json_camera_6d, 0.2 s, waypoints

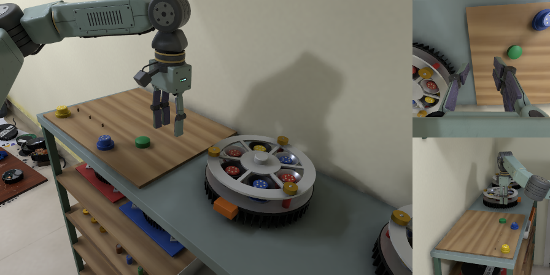R -86 -32 687, -6 86 50, -72 -39 58, 50. Base. Camera 433, 7 -86 -50
{"arm": {"position": [-0.086, -0.032, 0.687], "rotation": [-0.696, 0.324, -0.641, -0.715, -0.392, 0.579], "gripper": 0.050}, "base": [0.000, 0.000, 0.000]}

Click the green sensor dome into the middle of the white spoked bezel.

{"arm": {"position": [-0.126, -0.039, 0.719], "rotation": [-0.611, 0.365, -0.702, -0.789, -0.353, 0.503], "gripper": 0.050}, "base": [0.000, 0.000, 0.000]}
